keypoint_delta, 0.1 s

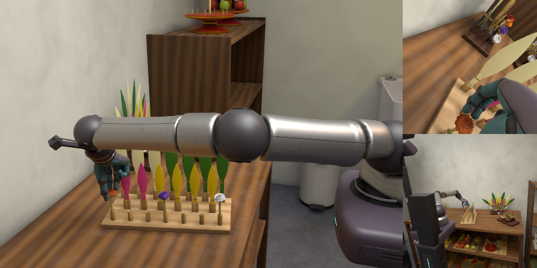R -248 509 925, 0 100 0, 9 0 100, 39, tips 15 20 124, 23 74 125, 6 74 125, -10 40 66, -21 39 60. Base. Camera 619, 0 35 94, 100 1 0

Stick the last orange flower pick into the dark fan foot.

R500502499500500505499500496t499500500i500500500m499499500l500500500 B500500500
